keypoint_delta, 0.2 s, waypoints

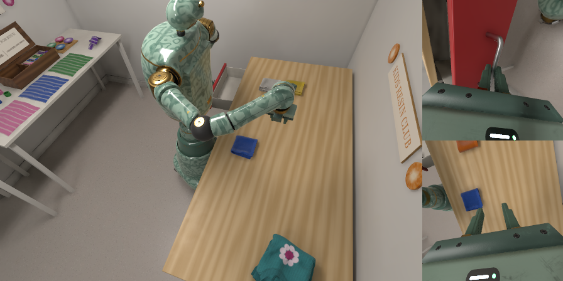R 224 739 650, 15 94 31, 91 -1 -41, 40. L -87 1183 1447, 68 69 -25, -65 72 23, 10. Base. Camera 1894, -7 80 60, 100 8 0

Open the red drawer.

R499499501 L488498505503497500492511503 B500500500
